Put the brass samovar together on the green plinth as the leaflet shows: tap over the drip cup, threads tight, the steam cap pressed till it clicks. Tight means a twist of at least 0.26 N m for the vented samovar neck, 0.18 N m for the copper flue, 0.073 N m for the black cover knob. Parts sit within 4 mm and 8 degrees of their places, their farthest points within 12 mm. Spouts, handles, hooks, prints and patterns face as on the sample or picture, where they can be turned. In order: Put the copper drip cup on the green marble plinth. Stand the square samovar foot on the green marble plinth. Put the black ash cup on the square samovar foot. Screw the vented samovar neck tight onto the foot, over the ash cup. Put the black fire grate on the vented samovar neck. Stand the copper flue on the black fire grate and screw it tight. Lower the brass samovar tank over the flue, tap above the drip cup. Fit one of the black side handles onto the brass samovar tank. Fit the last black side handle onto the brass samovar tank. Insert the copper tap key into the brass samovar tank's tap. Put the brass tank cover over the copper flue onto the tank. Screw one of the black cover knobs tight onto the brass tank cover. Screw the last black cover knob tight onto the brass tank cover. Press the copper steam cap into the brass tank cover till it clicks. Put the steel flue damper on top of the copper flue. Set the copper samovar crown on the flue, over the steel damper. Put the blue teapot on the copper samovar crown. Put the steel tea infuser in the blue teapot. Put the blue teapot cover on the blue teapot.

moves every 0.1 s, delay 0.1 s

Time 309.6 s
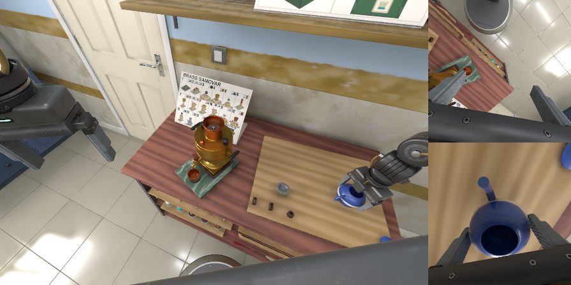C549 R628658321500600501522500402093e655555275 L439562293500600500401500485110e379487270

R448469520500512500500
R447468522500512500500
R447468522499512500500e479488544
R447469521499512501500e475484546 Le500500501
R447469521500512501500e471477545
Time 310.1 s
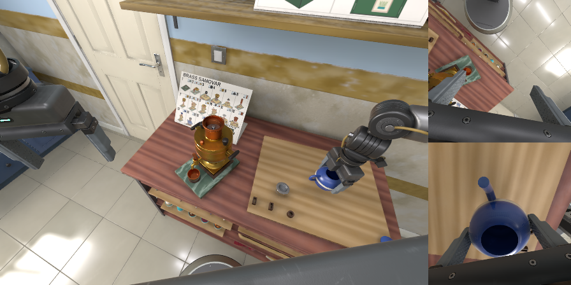C549 R603643331500600500502500400093e647552293 L439562293500600500401500485110e379487270

R447469521500512500500e465471547
R448469521500512500500e460465545
R447469522500512500500e460468541
R448469522500512500500e458467536
R447469522500512500500e455467533
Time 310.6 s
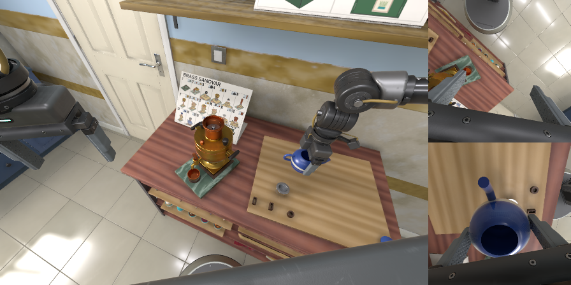C549 R578628340500600500482500402093e631539314 L439562293500600500401500485110e379487270

R448471521500512500500e453469529
R447471521500512500500e453475526
R446471522500511501500e450473522
R445471522501511501500e447470518
R446472522501511500500e447473515
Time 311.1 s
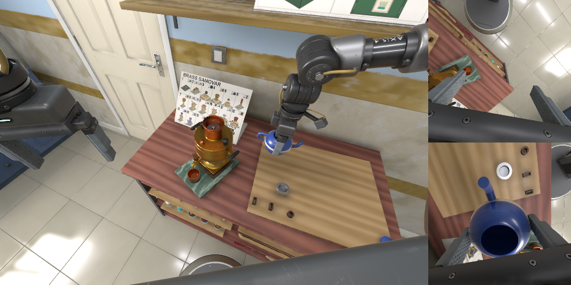C549 R553614351500600500464500407093e607525327 L439562293500600500401500485110e379487270

R446473522500511500500e447481514
R446475522500511500500e447487512
R445478522500512500500e444485508
R444480523501512500500e440483504
R443484524501512500500e437489503
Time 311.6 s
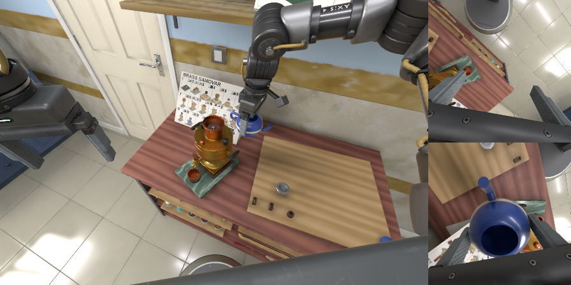C549 R526603361501600500446500416093e581515333 L439562293500600500401500485110e379487270

R443490523501511500500e438500503
R447499520500511500500e441510503
R454507518500510501500e448514502
R468511513500507501500
R481510508501504500500
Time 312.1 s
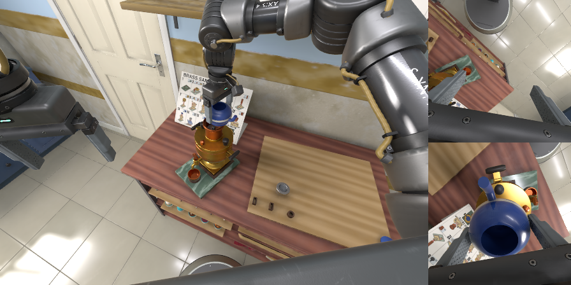C549 R501601371500600499432500427093e552516334 L439562293500600500401500485110e380487270

R492506502501502500500
R498502500
hold
hold
hold
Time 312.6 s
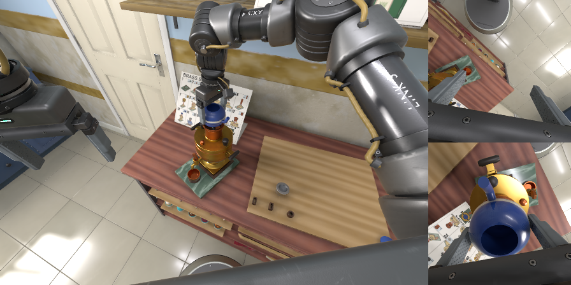C549 R498604372500600500430500429093e545519335 L439562293500600500401500485110e379487271

hold
hold
hold
R501499499
hold
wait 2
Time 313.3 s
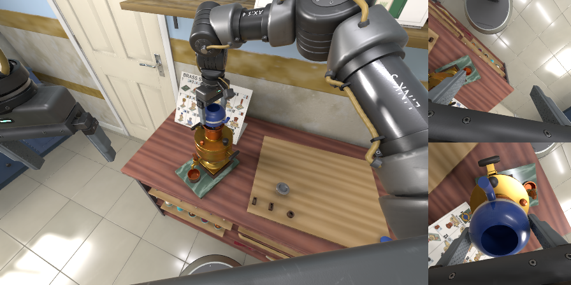C549 R498604372500600500430500429093e546519335 L439562293500600500401500485110e379487270

R500500500
R500502500
R500505500
R500506499
R500505499
R500504500
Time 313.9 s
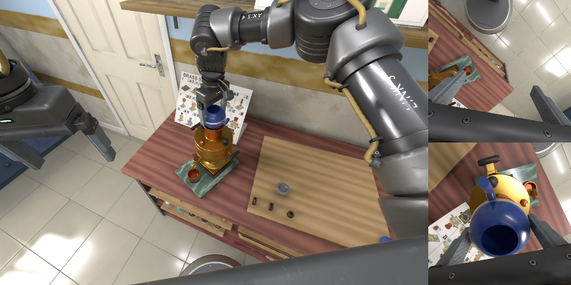C549 R498606372500600500430500429093e546520335 L439562293500600500401500485110e379487270

R500504500
R500505500
R500505499
R501505499
R501504499
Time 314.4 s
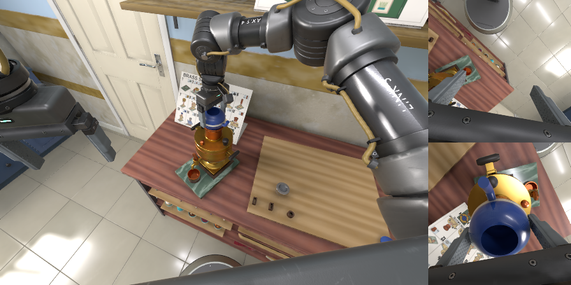C549 R498608372500600500430500429093e546522336 L439562293500600500401500485110e379487270

R500499500
R500499500
hold
hold
hold
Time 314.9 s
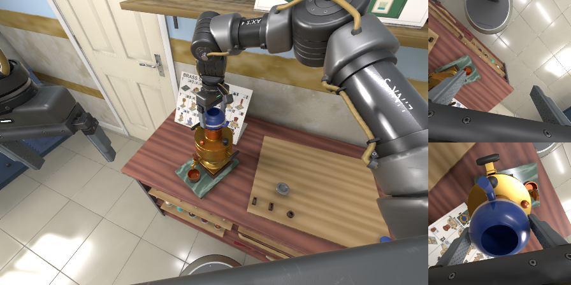C549 R498608372500600500430500429093e546522336 L439562293500600500401500485110e379487271

hold
R500499500500500500512
R500500500
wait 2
R501499499
R501492500
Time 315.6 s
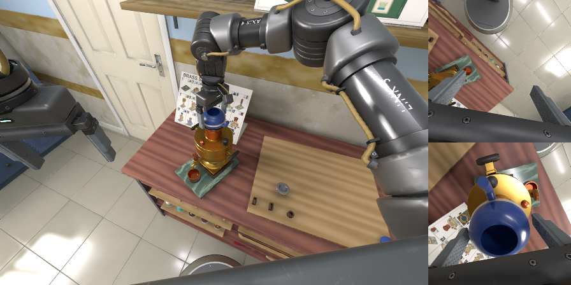C549 R498608372500600500430500429105e546522336 L439562293500600500401500485110e379487271

R500480500
R501471500
R503466498
R515469493500499500500e516470490
R530473486500498500467e533468491
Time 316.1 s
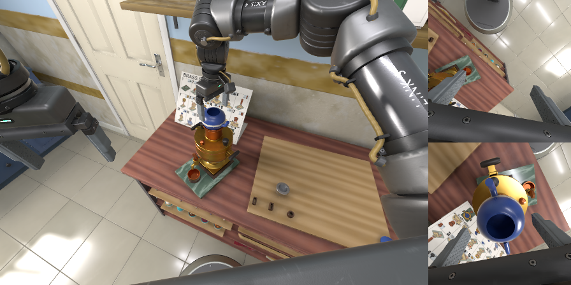C549 R499598372500600500430500429105e546517334 L439562293500600500401500485110e379487271

R546483480e552474493
R553495477500498500500
R556508476
R554516475499498500500
R552522476
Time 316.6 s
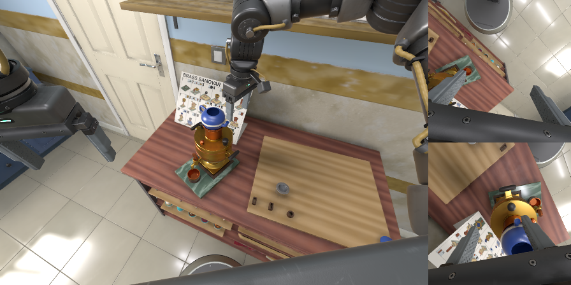C549 R521594362500600501432501426072e569507331 L439562293500600500401500485110e379487271

R550526476499499500500e552512494
R548530476500499500500e548514493
R546533476500498500500
R545536477
R543539478499499500500
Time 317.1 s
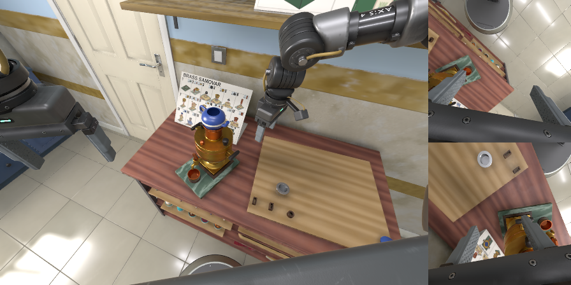C549 R544608351500600501434500425072e594513329 L439562293500600500401500485110e379487271

R540542480499499500500
R537544480
R535547481500498499500
R532549481e529541493
R528551482e526546493
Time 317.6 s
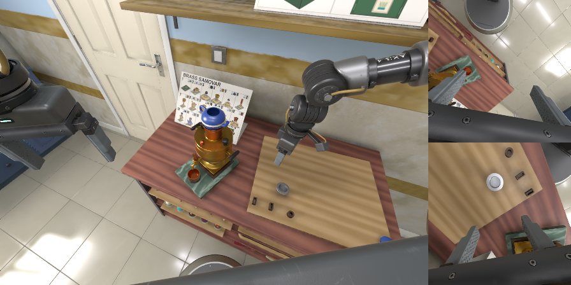C549 R563629342500600500436500423072e612528326 L439562293500600500401500485110e379487271

R525553484500499500500e524550491
R520556485
R515557487500499500500
R509551490
R505543492500499500500
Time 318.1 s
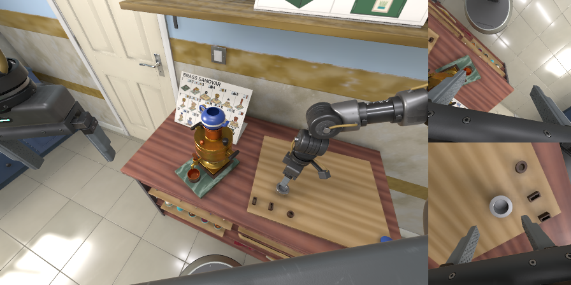C549 R572652335500600500437500422072e621550323 L439562293500600500401500485110e379487270

R502531495
R500519497
R499510499
hold
hold
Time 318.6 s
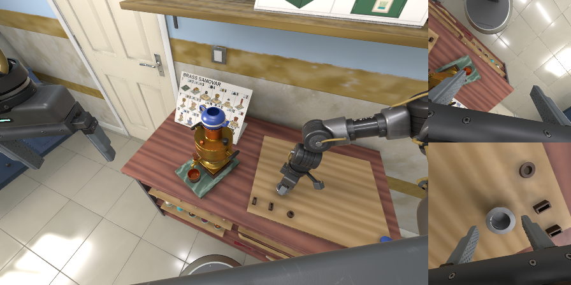C549 R574666333500600500438500422072e621559323 L439562293500600500401500485110e379487270

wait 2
R500501500
R499506500
R499513500
R499515500501499500500
R499513500
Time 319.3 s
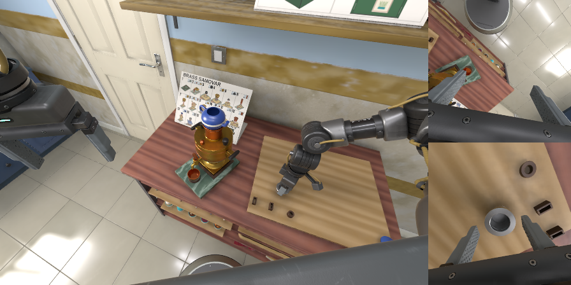C549 R573668333500600500438500422072e620561323 L439562293500600500401500485110e379487270

R500508500
hold
hold
R500500499500501500478
hold
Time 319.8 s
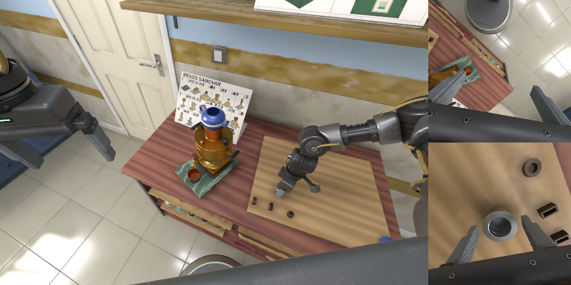C549 R573672333500600501438501421072e620564323 L439562293500600500401500485110e379487270

hold
hold
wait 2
R500485501
R499469501500499500500
R497452503
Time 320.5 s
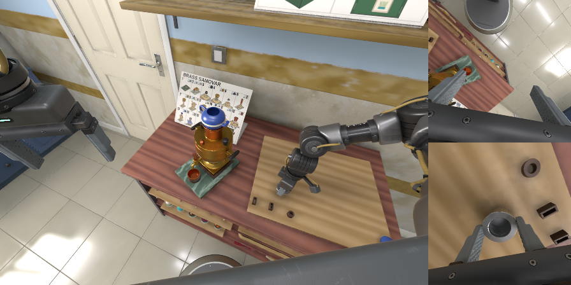C549 R573671333500600500438501422054e620563323 L439562293500600500401500485110e379487270

R495444504
R492439508500499500500e501459500
R489439512
R484441517499499500500
R480445520
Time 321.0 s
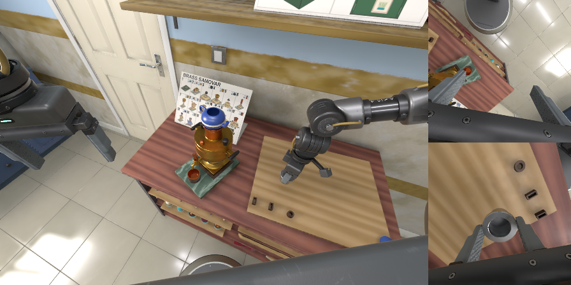C549 R571648335500600501439501421054e622547322 L439562293500600500401500485110e379487271

R475448523499499500500
R472450525500499500500e473463511
R469453526e466457511
R466454527500499500500e462457510
R464456527
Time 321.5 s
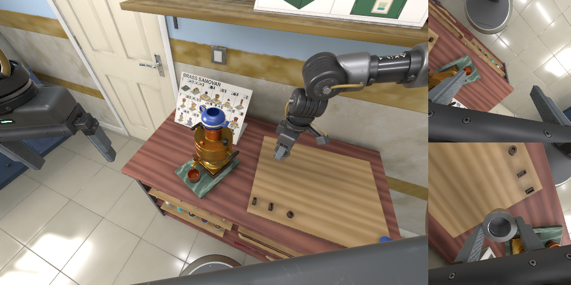C549 R559621346500600500440500420054e611529326 L439562293500600500401500485110e379487271

R462457526500499500500e460466507
R461458525e455465505
R460459524501499500500e454467503
R457460522e453474503
R455461521501499500500e451477502
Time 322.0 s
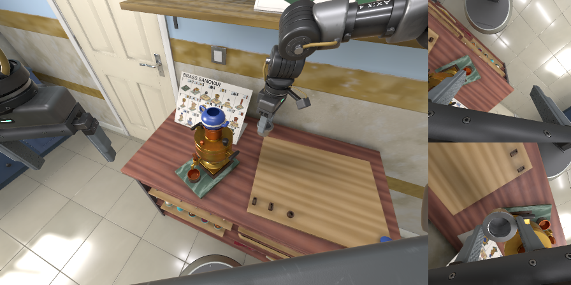C549 R541600358500600500441500419054e591512329 L439562293500600500401500485110e379487270

R453465520500499500500e445475498
R450469520500499500500e440478496
R446476518e437487497
R443485516501499500500e437498499
R447499513e443508501
